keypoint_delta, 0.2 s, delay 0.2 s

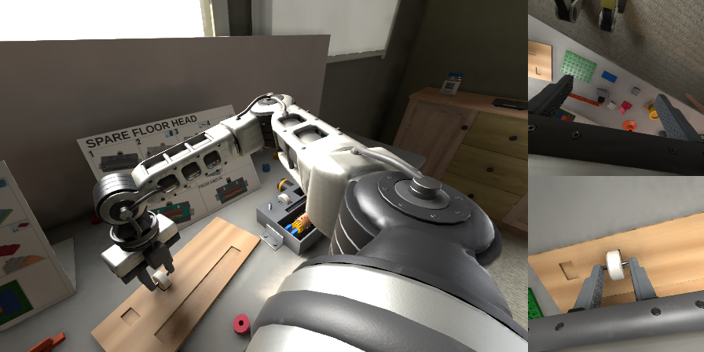R -215 415 241, 0 100 0, 53 0 85, 34. L -269 112 -155, 0 100 0, -51 0 -86, 110. Base. Head -59 35. Camera 457, 0 57 82, 100 0 0

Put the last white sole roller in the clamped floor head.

R500500500511499518488499483 B500500500
